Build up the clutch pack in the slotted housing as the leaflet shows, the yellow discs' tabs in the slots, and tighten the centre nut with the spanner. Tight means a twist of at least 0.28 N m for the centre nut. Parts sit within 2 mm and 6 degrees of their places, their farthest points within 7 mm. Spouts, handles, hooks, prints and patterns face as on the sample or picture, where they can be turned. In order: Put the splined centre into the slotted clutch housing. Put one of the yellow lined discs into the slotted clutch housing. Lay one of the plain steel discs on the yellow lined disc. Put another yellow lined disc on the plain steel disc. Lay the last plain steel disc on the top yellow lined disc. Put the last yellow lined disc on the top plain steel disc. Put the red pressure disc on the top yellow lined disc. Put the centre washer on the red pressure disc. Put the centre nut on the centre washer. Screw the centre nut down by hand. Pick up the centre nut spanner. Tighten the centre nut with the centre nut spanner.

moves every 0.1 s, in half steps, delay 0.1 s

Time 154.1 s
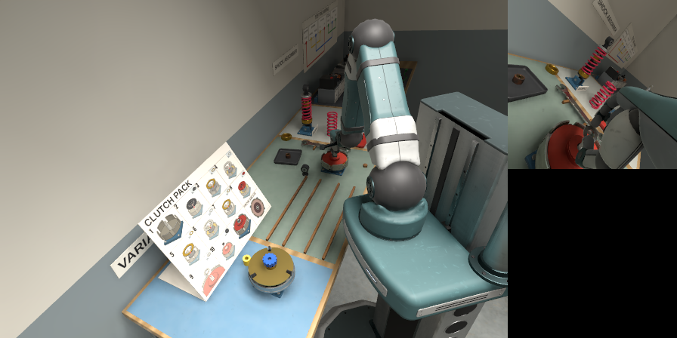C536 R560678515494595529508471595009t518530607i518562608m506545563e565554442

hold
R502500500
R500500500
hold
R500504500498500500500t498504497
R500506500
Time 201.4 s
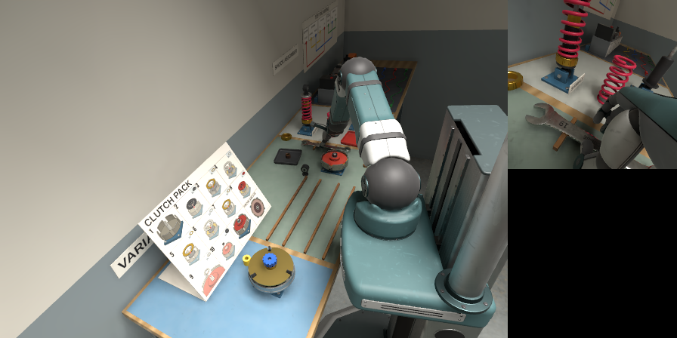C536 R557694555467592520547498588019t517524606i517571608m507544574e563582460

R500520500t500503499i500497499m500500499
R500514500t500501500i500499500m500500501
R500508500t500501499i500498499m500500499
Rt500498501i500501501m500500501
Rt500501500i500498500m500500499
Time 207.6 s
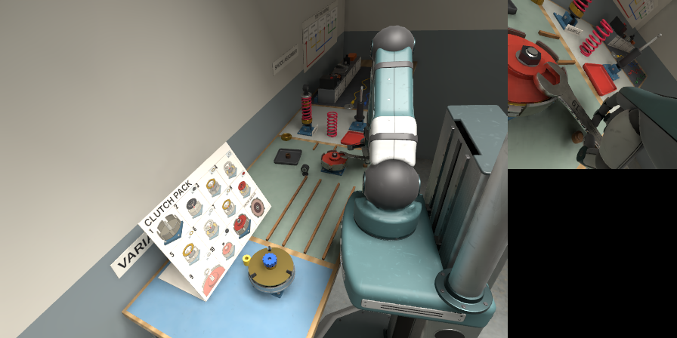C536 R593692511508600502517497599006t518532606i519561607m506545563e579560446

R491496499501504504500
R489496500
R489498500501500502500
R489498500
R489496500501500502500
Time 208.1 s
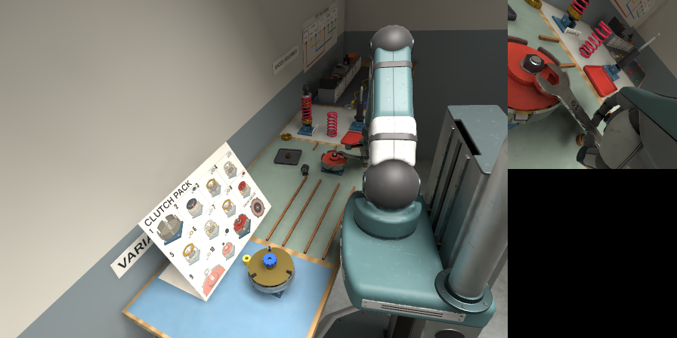C536 R591692511505600502519497598006t518532606i519561607m506545563e578560445

R489494498
R489494498501500502500
R491492499
R491492499
R489492498499500503500
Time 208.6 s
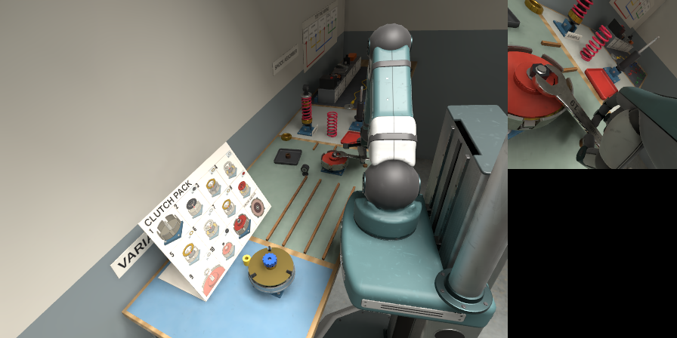C536 R589691511504600503519497598006t518532606i519561607m506545563e577559445

R489492498
R491490499
R494492500
hold
hold
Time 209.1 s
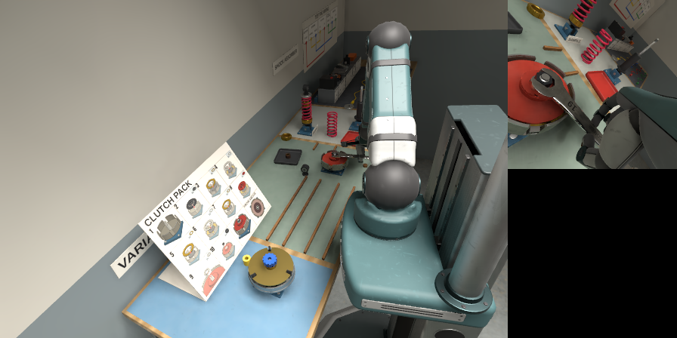C536 R586689510502600502519497598006t518532606i519561607m506545563e576557444

hold
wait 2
R499500496501504504500
R497500493503508507500
R499500492503512507500
R499500492503512507500
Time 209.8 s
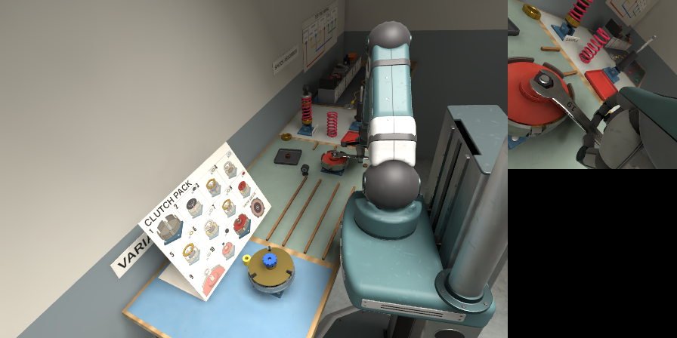C536 R586689510500600503522497597006t518532606i519561607m506545563e576557444

R499502492503510507500
R497500491503510507500
R498500490501510508500
R498500490501510508500
R497500491503510507500
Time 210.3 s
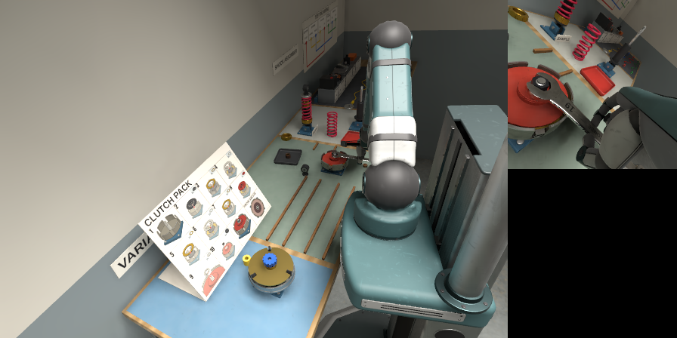C536 R586689508493600505532497595006t518532606i519561607m506545563e576557443

R497500491503510507500
R497500493503508507500
R497500493503508507500
R497500491505510507500
R497498491505510507500
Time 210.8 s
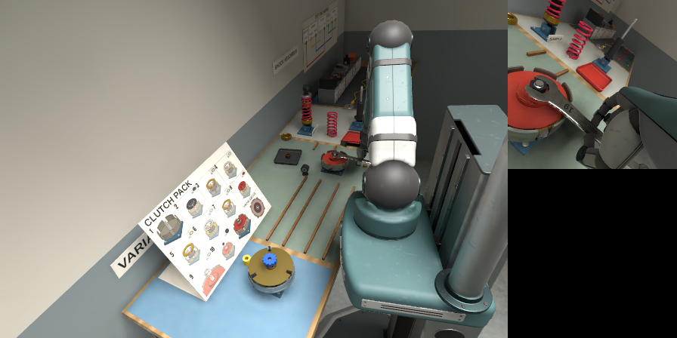C536 R585690506487599509541497591006t518532606i519561607m506545563e576557443

R497500491503510507500
R495500491503510507500
R495500491505508507500
R495500491505508507500
R495500491505510509500
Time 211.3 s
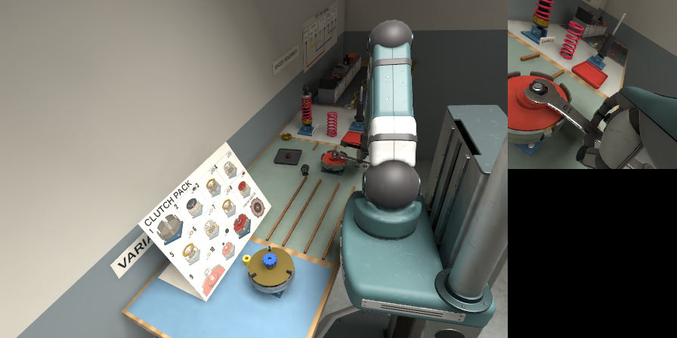C536 R584690504482598513548497588006t518532606i519561607m506545563e576556443

R495500491505510509500
R495500491505510509500
R495500491505510509500
R495500491505510509500
R495500491505508509500
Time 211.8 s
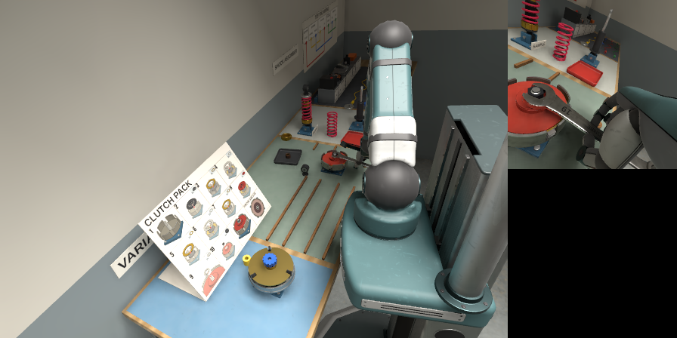C536 R582690502476595520557497582006t518532606i519561607m506545563e576557443

R495500491507508508500
R495500491507510508500
R493500492507510508500
R493500492507508508500
R493500492507506506500
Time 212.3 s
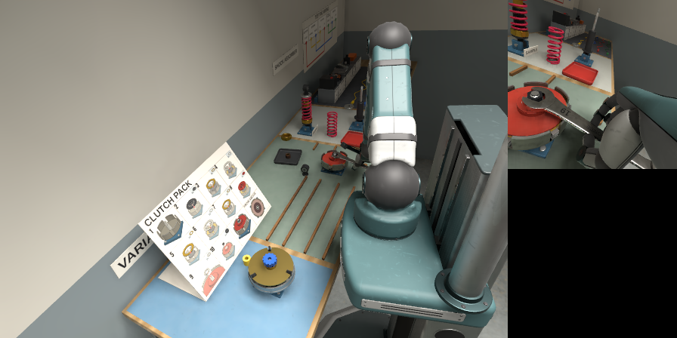C536 R581690500471592528564497577006t518532606i519561607m506545563e576557444

R493500492504504505500
R493500492501502504500
R493500492503502503500
R493498494
R493500494
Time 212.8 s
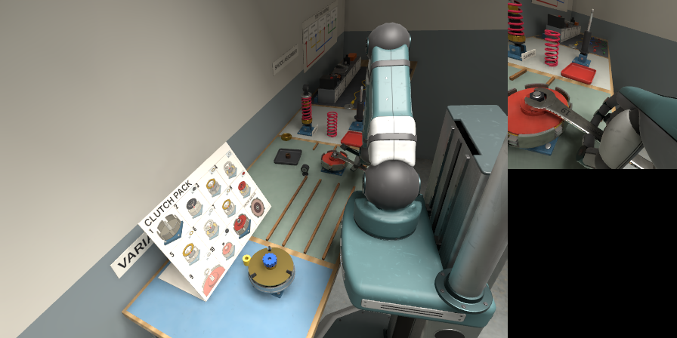C536 R579690499469590532567497574006t519532606i519561607m506545563e576558445

R493500494500498500500
R493500492
hold
hold
R497500499
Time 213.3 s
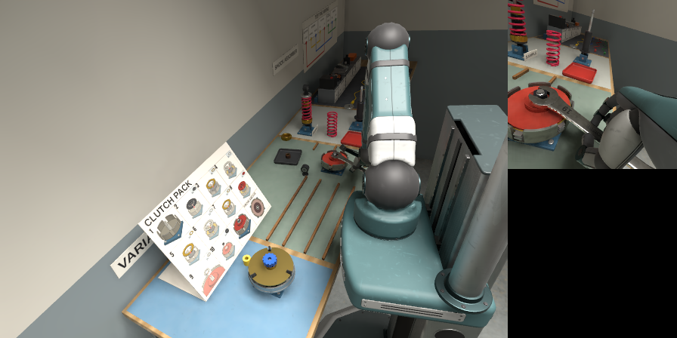C536 R578690498468590531566497575006t519532606i519561607m506545563e575558445

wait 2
R502498499
R506498500
R507500497499500498500
R507500495
R507498495499500498500
R509498495499500498500
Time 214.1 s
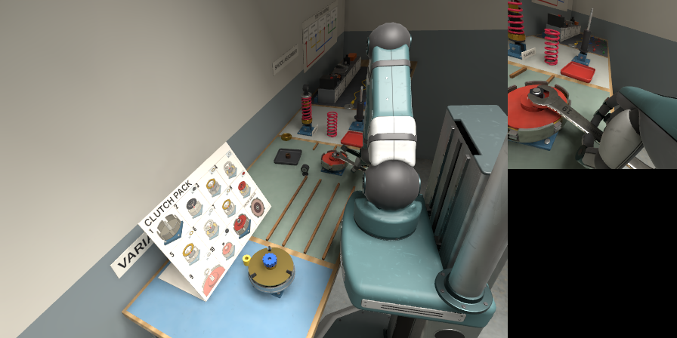C536 R579690497469590531567497575006t519532606i519561607m506545563e576558444

R509498495499500498500
R509500495497498499500
R507500495497498497500
R508498493
R508498493499500498500
